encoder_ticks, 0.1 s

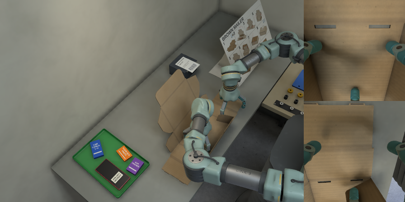R joints 85 34 -98 99 -126 103 64, 481 -174 47, -7 -7 -99, -86 50 2, 117, tips 0 -67 147, 58 33 147, -58 32 147. L joints 79 18 -93 87 -131 100 69, 514 50 16, 0 0 -100, 87 50 0, 116, tips 0 64 146, 57 -32 146, -60 -33 146. Torso joints 342. Base. Camera 189 717 1208, 42 -47 -77, -80 -59 -8
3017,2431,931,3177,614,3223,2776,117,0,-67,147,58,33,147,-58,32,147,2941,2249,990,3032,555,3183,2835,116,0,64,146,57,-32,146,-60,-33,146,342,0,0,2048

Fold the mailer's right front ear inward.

3005,2378,931,3158,623,3239,2801,119,0,-67,147,58,33,147,-60,33,146,2925,2248,983,3029,543,3168,2840,69,0,47,147,34,-19,147,-35,-21,147,341,0,0,2048
